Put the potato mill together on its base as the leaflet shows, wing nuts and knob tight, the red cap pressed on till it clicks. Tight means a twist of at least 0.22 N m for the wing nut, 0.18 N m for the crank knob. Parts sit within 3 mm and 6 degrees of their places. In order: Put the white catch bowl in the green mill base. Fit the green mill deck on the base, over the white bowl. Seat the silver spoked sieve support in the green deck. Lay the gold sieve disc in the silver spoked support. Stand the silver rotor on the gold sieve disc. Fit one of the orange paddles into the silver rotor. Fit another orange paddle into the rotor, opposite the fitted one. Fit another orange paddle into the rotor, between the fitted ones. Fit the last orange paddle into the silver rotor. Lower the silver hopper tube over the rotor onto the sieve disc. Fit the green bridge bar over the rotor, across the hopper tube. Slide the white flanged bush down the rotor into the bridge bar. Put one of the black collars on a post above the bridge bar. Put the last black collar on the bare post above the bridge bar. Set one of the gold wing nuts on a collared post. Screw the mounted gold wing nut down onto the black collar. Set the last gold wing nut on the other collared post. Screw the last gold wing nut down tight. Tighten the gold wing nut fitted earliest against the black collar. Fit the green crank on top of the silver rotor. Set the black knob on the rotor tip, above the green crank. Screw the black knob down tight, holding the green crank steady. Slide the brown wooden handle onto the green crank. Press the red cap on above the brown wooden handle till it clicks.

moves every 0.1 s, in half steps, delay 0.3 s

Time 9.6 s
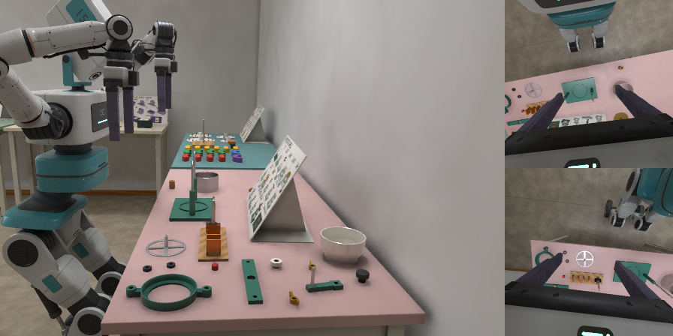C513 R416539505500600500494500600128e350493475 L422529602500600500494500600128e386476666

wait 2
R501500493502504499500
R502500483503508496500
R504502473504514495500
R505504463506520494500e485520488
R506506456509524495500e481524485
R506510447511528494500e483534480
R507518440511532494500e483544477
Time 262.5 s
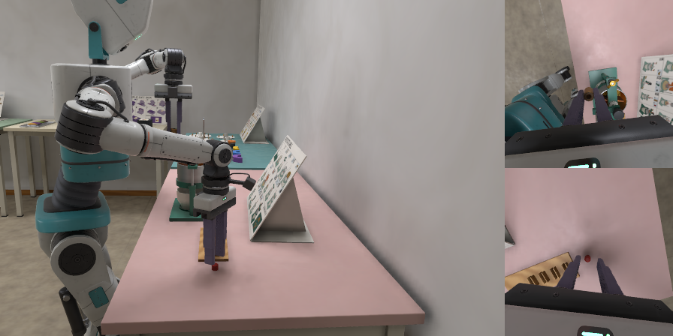C513 R481609475500600500459500409041e424523430 L431548600500600501599500510023e395486669

L514492441
L510510463
L505516484
L502512495
L501508497
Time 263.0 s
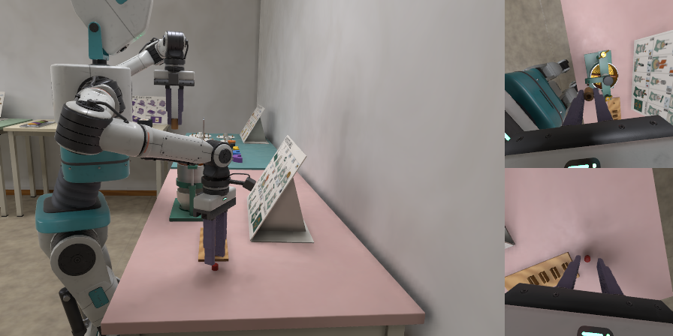C513 R481610475500600500459500409041e424523430 L435539580499600501599501510023e407476649

L502506499
hold
hold
hold
hold
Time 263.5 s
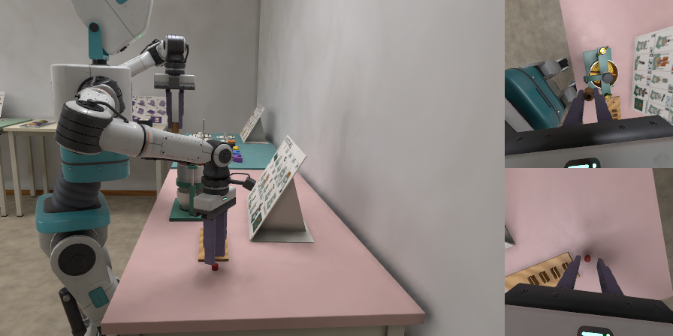C513 R481609475500600500459500409041e424523430 L436542578500600500599500510023e409478647

hold
L497502511
L493504522
L492506524
L493504522
hold
L499502503
hold
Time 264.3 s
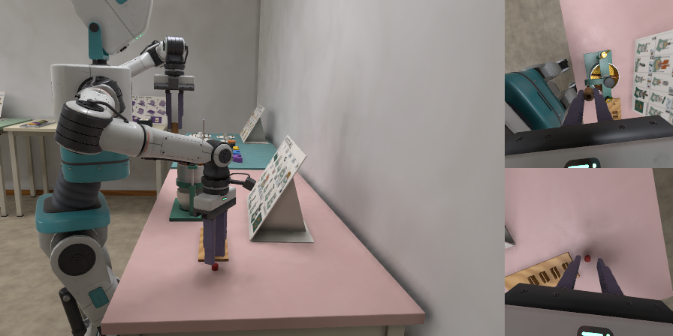C513 R481609475500600500459500409041e424523430 L435542581500600500599500510023e407479651

L500500500
L500500500
L500504500
L500508500
L500512500
L500512500
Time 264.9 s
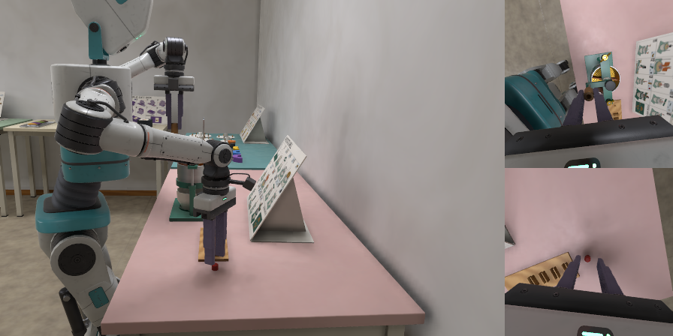C513 R481609475500600500459500409041e424523430 L435543583500600500599500510023e406479652

L500510500
L500510500
hold
L500502500
hold
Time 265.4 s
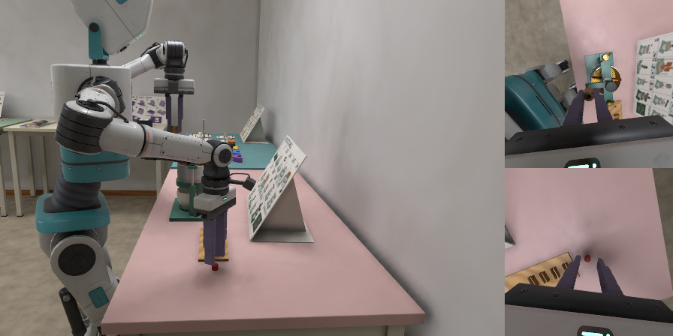C513 R481609475500600500459500409041e424523430 L435546583500600500599500510023e407480652

hold
L500520500
L500538500e504510503
L500536500
L500526500
L500520500
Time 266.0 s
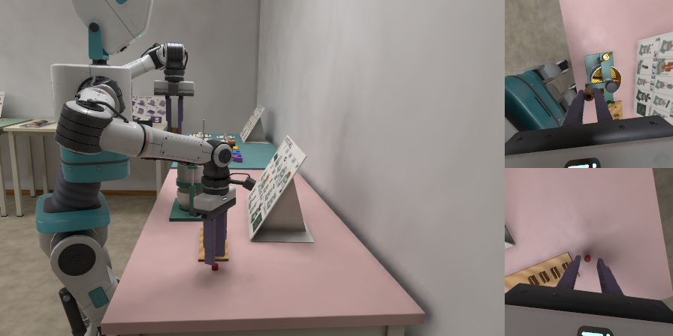C513 R481609475500600500459500409041e424523430 L435548583500600500599500510023e407482653

L500516500
hold
hold
hold
R499516503e513486502 L500500500500500500515
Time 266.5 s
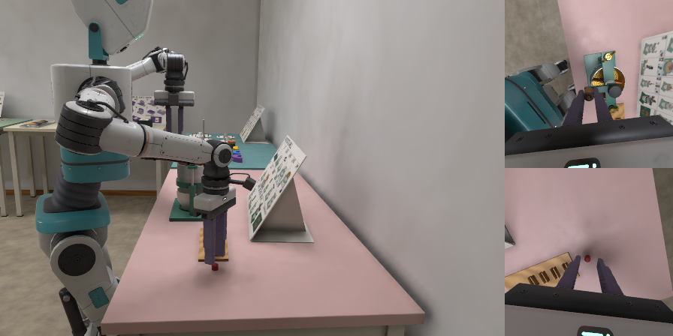C513 R481609475500600500459500409041e424523430 L435556583500600500599500510023e409484653

R501532506e522480504
R500532504e521486505
R498522501500500500466e514494504
R500512500e504494500
L500496500
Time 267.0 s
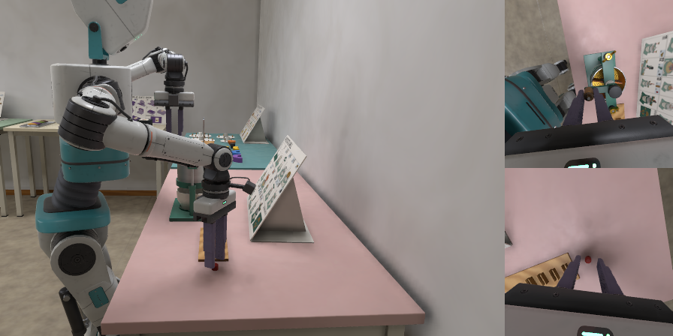C513 R481613476500600500459500409041e426521430 L435556583500600500599500510023e409484653

L500476500
L498456501
L497446506
L491446518
L483466536
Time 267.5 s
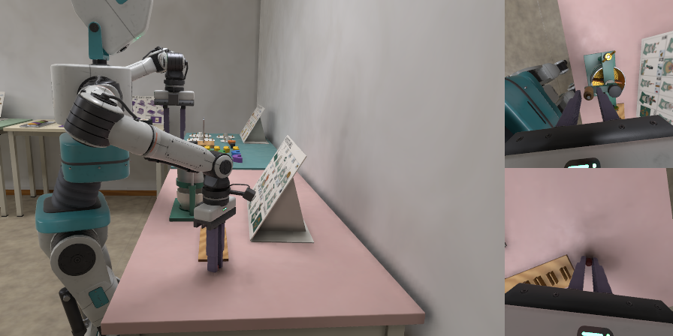C513 R481616476500600500459500409015e428520431 L435554583500600500599500510038e408483653

R498496501 L473490552e459498547
R498478505 L463504576e443508564
R498456513 L454508592e428520579
R491436534500498500500 L448510602e414530582
R483426559500496500500 L449512604e406534575
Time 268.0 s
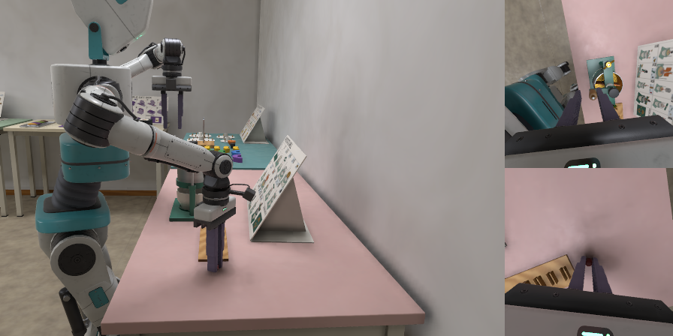C513 R481616476500600500459500409015e428520430 L431543591500600500599500510038e401480659

R477426580499496503500 L452514598
R473430594499494503500 L457512586
R471432599501492502500 L468508564
R469434600501492502500 L479502542
R468436598501494502500 L491500521
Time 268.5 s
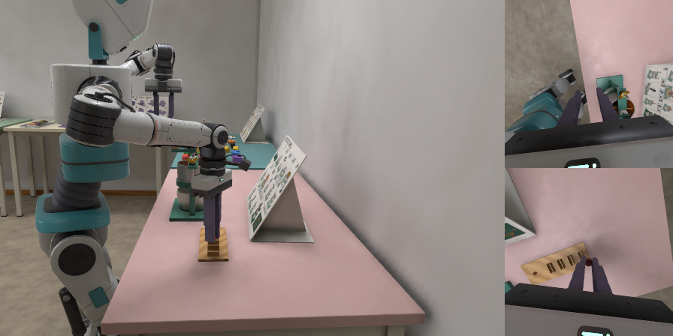C513 R477599489501600500461500408015e430519431 L417546617500600500599500510038e377488680

R467436596501494502500
R464436598501492502500e586452568
R461438597501490502500e580438580 L500500500
R458438597503492501500
R455440599503492501500
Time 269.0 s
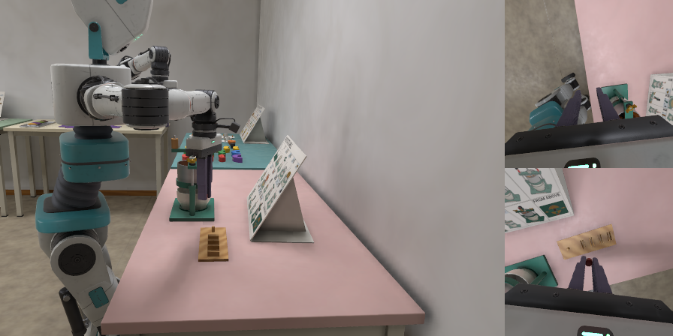C513 R468580516501600499467500406015e452512443 L412547628500600500599500510038e366493685

R450442599501492502500
R448442598501492502500
R447442596504492503500e521436609
R445442597504492503500
R445444597503494501500
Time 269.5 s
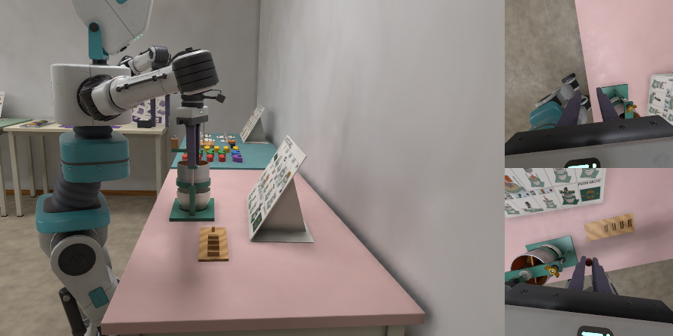C513 R457564540501600499474499403015e471494470 L412547628500600500599500510038e366493685

R445446597503494501500
R448454591501494502500
R452464580501496502500
R465484562503498501500
R477502542
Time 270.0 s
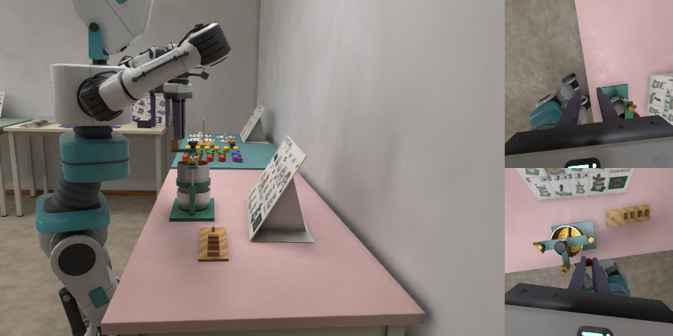C513 R440547569501600499482499402015e473478501 L412547628500600500599500510038e366493685

R489510522
R497512508
R499510503
R500506500
hold
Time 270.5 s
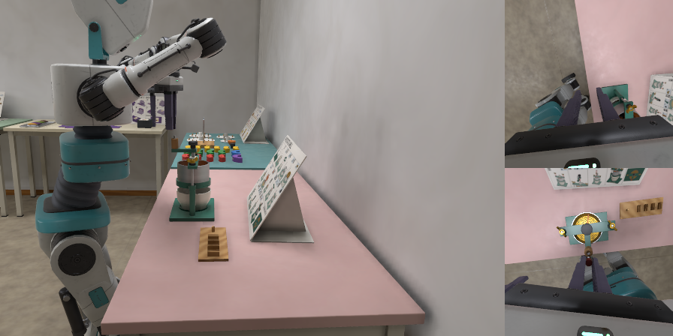C513 R431544583500600500484500401015e469474518 L412547628500600500599500510038e366493685

hold
hold
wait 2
R509502500
R517504498
R519506497
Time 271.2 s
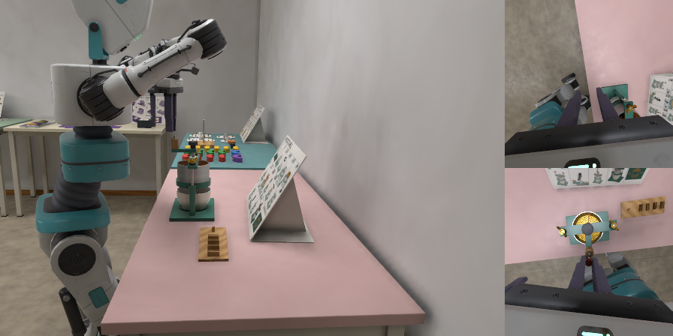C513 R431545583500600500484500401015e469474519 L412547628500600500599500510038e366493685

R515506499
R509502500
hold
hold
hold
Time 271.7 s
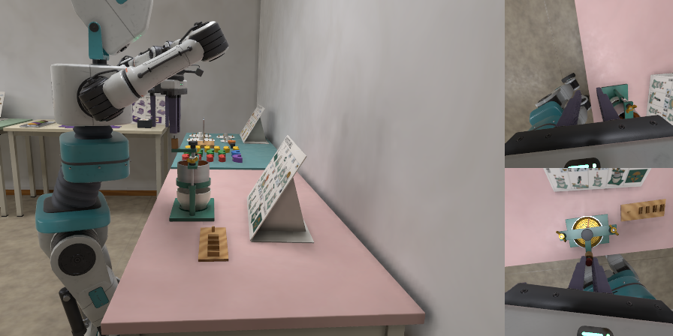C513 R435546583500600500484500401015e471476517 L412547628500600500599500510038e366493685

R500502500
R500506500
R500510500
R500510500
R500510500
R500508500
R500510500
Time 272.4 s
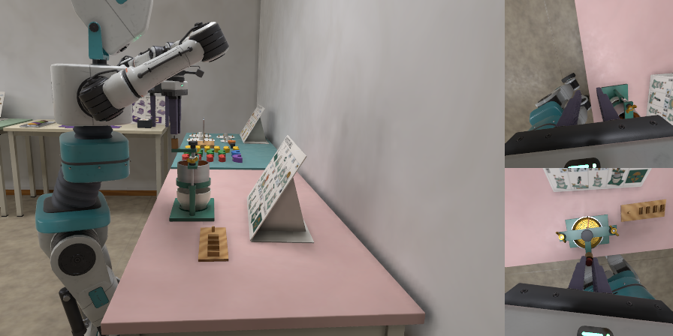C513 R435547583500600500484500401015e471476517 L412547628500600500599500510038e366493685

R500514500
R502500499
hold
hold
hold
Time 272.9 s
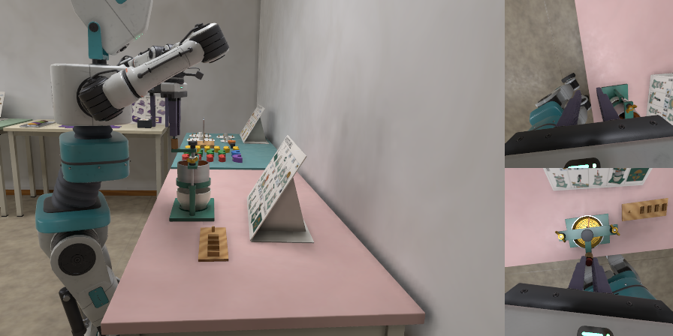C513 R435549583500600500484500401015e471477517 L412547628500600500599500510038e366493685

hold
hold
R498488501
R496480500
R489484501
R486492503
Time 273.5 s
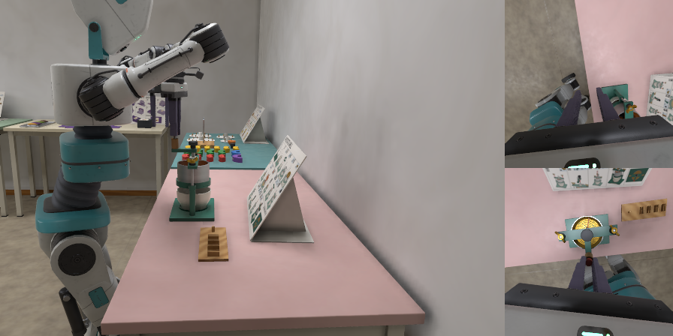C513 R435548583500600500484500401015e471477517 L412547628500600500599500510038e366493685

R488498504
R492500502
R494500501501498502500
hold
R499500498500500500500
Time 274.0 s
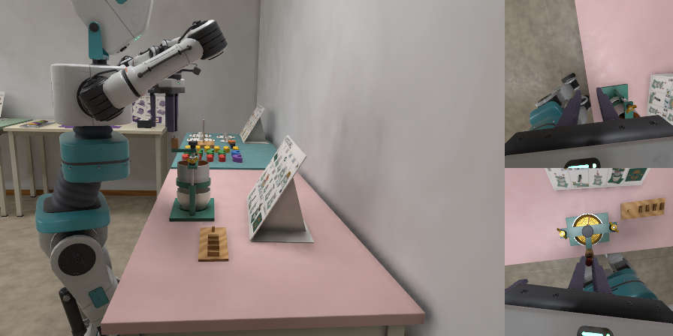C513 R433545584500600500484500401015e470475518 L412547628500600500599500510038e366493685

hold
hold
hold
hold
R507502501
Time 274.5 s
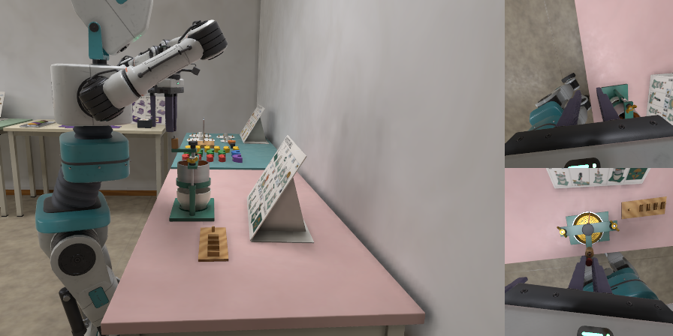C513 R432545584500600500484500401015e470475518 L412547628500600500599500510038e366493685

R513504500
R514506497
R514506497
hold
R502500499
hold
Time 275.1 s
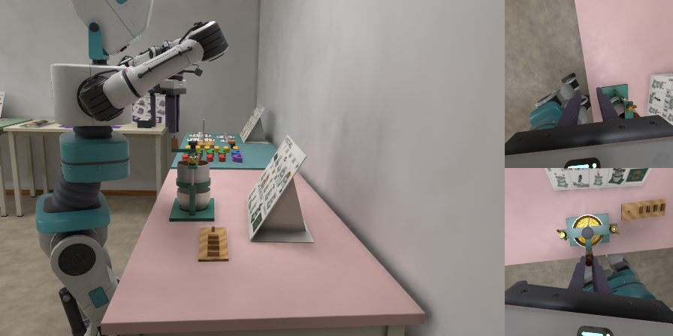C513 R434546583500600500484500401015e470476517 L412547628500600500599500510038e366493685

hold
R500502500
R500506500
R500508500
R500510500
R500510500
R500508500
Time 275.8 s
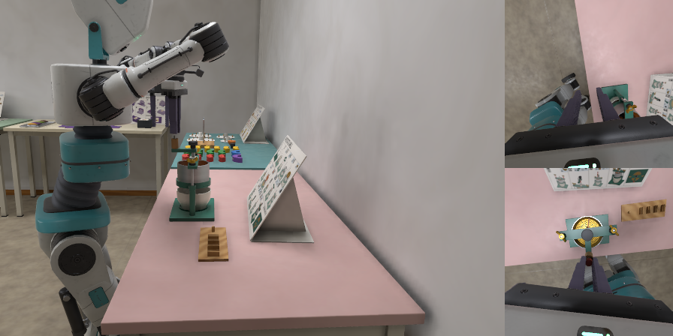C513 R435547583500600500484500401015e471476517 L412547628500600500599500510038e366493685

R500508500
R500512500
R500508500
hold
hold
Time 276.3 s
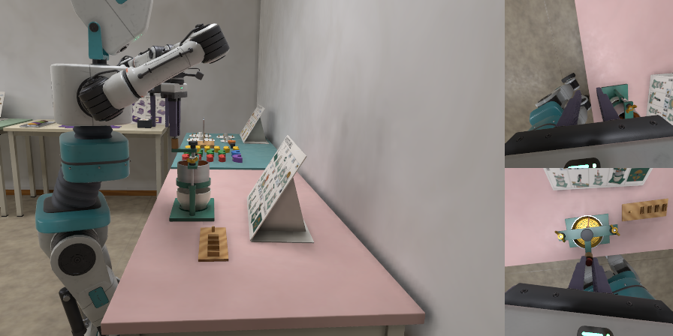C513 R435549583500600500484500401015e471477517 L412547628500600500599500510038e366493685

R500506500
R500510500
R502512499
R502514499
hold
hold
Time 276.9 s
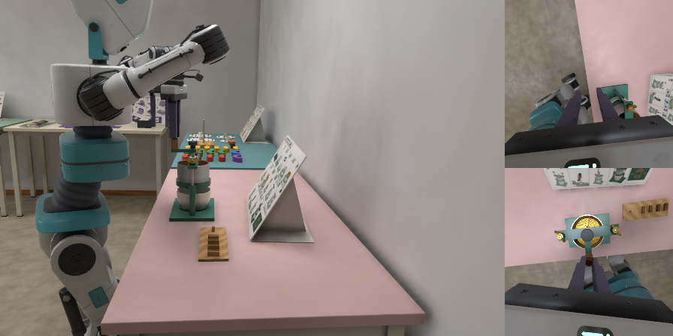C513 R435550583500600500484500401015e472478517 L412547628500600500599500510038e366493685

R504508498
R504502498
R502496499
R502492499
hold
hold
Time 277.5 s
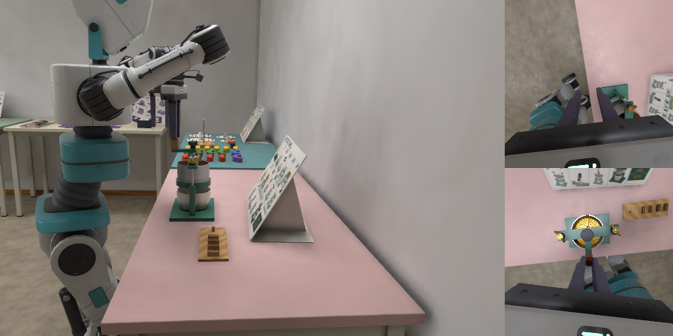C513 R435550583500600500484500401015e472478517 L412547628500600500599500510038e366493685

hold
R498502501
R498504501500500500515
hold
hold
hold
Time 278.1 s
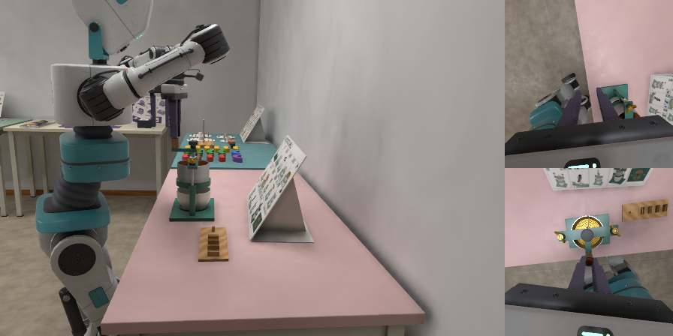C513 R435550583500600500484500401015e471477517 L412547628500600500599500510038e366493685

hold
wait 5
R500498500
R500478500
R500452500
R500424500
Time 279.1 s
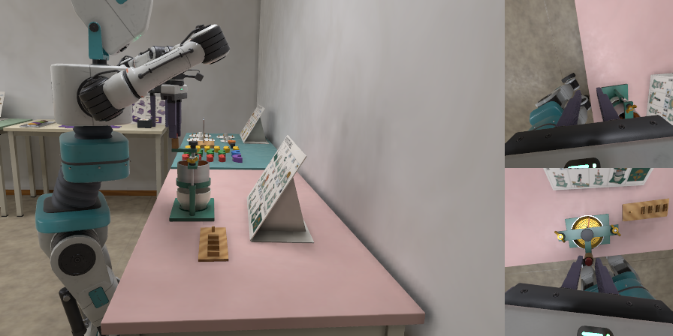C513 R435550583500600500484500401030e472478517 L412547628500600500599500510038e366493685

R500404500498500501529
R500390500
R500386500500500500500
R500394500
R499410498
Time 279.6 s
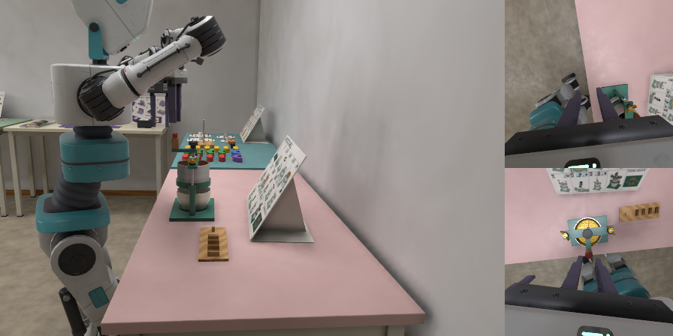C513 R435534583500600500484500401030e468472516 L412547628500600500599500510038e366493685

R498434501
R500456500e476474501
R500474500e477476494
R500484500e484482495
R501492502e492490497
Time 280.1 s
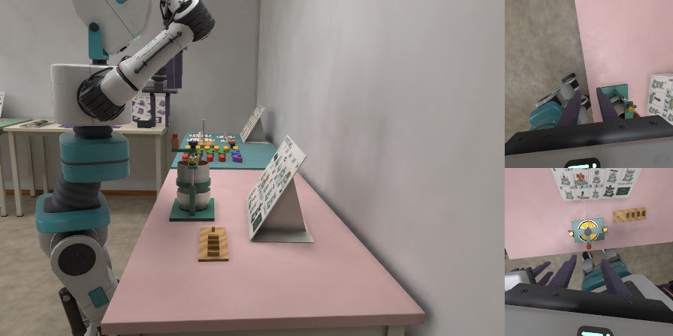C513 R435509583500600500484500401059e461463516 L412547628500600500599500510038e366493685

R501496502
hold
hold
hold
hold
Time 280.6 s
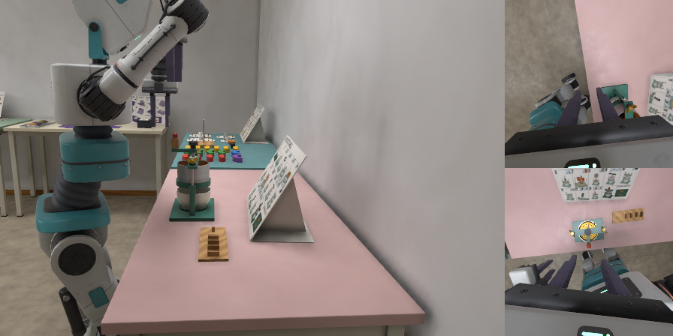C513 R435503583500600500484500401059e457459515 L412547628500600500599500510038e366493685

R500500500
hold
hold
hold
hold
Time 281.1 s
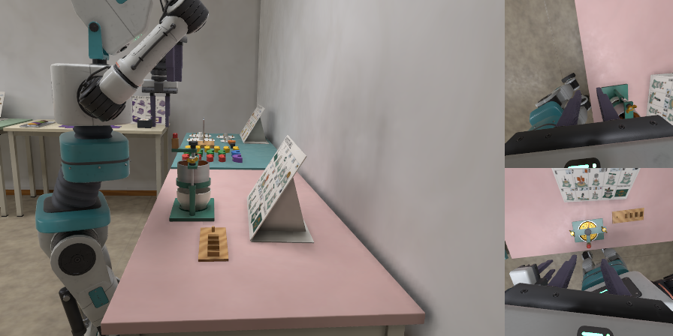C513 R435503583500600500484500401059e457459515 L412547628500600500599500510038e366493685

hold
hold
hold
hold
hold
